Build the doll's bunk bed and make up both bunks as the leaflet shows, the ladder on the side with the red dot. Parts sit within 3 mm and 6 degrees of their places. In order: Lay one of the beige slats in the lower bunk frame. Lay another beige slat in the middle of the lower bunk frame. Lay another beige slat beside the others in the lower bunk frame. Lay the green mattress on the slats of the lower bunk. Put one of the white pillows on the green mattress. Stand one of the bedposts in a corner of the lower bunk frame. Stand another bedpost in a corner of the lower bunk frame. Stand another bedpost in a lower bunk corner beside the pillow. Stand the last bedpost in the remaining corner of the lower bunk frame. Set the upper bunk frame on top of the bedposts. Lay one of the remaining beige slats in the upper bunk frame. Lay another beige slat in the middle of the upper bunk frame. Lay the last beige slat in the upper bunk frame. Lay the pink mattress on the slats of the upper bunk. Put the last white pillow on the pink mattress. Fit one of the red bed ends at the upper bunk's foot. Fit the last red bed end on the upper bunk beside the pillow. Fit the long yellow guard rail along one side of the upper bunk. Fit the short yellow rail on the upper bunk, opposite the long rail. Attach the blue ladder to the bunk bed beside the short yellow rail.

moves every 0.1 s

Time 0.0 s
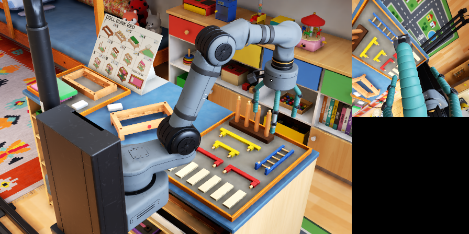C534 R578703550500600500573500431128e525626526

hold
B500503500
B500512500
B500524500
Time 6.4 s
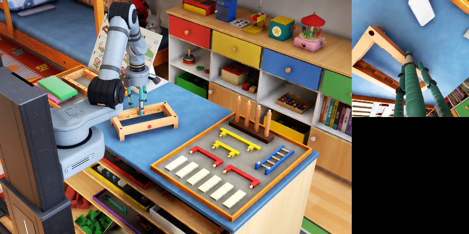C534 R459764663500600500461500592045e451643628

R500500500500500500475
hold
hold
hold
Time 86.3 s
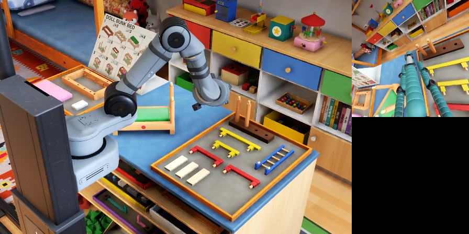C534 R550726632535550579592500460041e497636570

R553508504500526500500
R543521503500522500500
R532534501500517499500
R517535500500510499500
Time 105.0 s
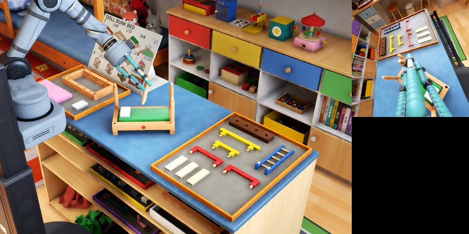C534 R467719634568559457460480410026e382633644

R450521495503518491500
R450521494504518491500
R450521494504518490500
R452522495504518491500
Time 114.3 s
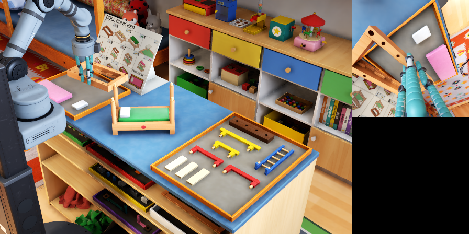C534 R399748701500600501445501417031e371640662

R532472467499492499500
R532472467499491500500
R532472467500491500500
R532473467500492500500
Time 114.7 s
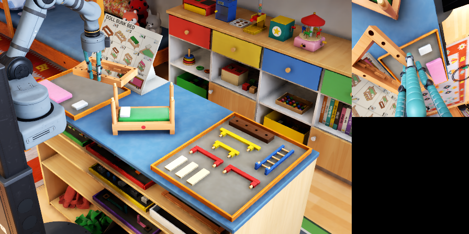C534 R413736686500600501457501410031e375633652

R532473466499492499500
R533474467499492499500
R534476466500492500500
R535478465500491500500
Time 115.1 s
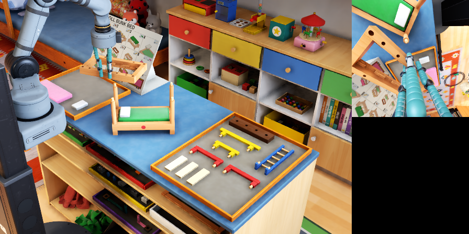C534 R427725671499600501469501405031e380628644

R536483464500491499500
R536489463500491499500
R536494462499491500500
R537496462499491500500e524506491
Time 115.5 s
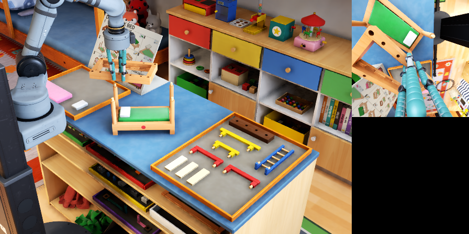C534 R443721655499600500483500401031e388627639

R537498462500491499500
R536499461500490499500
R537499462500490499500
R536501464500491499500
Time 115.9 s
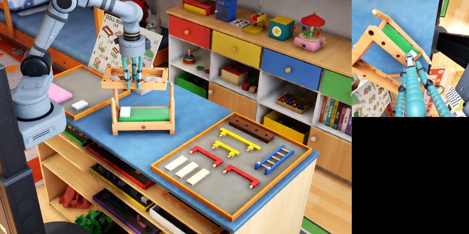C534 R457720640499600500497500400031e401630634

R526504473500494499500
R514507484500497499500
R507505493500498499500
R503502497
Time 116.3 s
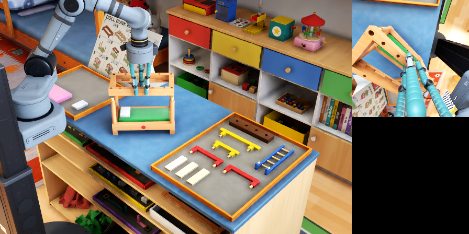C534 R465723632499600499503499400031e409632631

R502500499
hold
R500500500501500500500
hold
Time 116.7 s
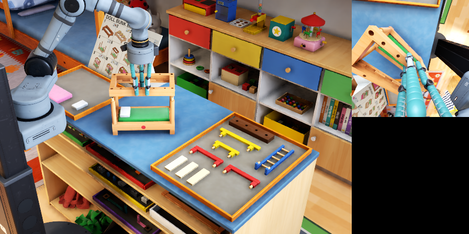C534 R465723632500600500503500400031e409632631

hold
hold
hold
R500500499501499500500
R500502499
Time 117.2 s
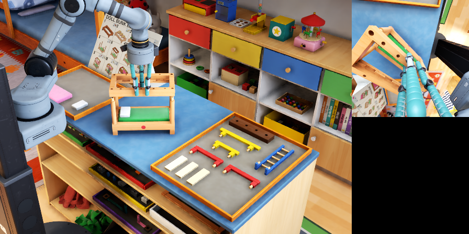C534 R465724631500600500504500400031e409632631

R500504499501500500500
R500505500
R500505500
R500504500
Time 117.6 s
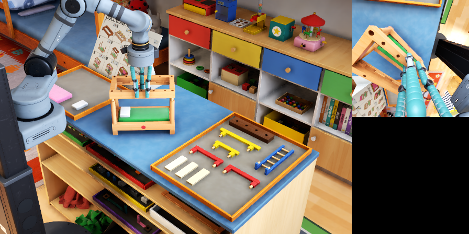C534 R465726631500600500504500400031e410632630

R500504500
R499505500
R499505500
R500504500
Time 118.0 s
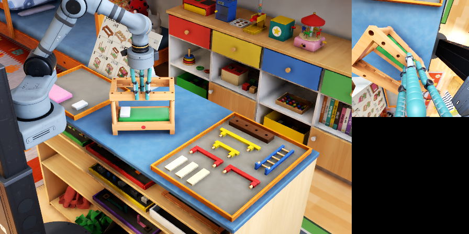C534 R465728631499600500504500400031e410633630

R500504500
R500503500
hold
hold
